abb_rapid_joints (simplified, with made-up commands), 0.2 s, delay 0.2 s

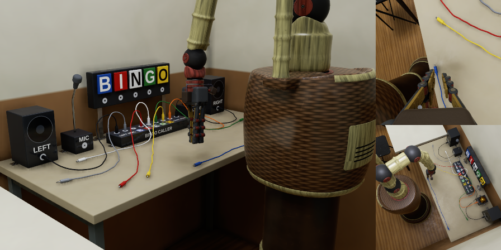R joints -23 3 77 88 28 20 -92, 338 179 878, -14 11 -98, 99 -4 -15, 20. Torso joints 393. Base. Camera -697 1089 1308, 73 -62 -27, -65 -76 0
MoveAbsJ [-22.9,3.0,76.6,87.6,28.3,19.7,-91.6], v10, fine, tool0;
g_MoveTo 20.4;
Set_torso [392.6];
Set_base [0.0,0.0,0.0];

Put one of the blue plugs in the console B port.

MoveAbsJ [-30.4,-3.1,87.1,85.4,33.6,10.2,-100.8], v300, fine, tool0;
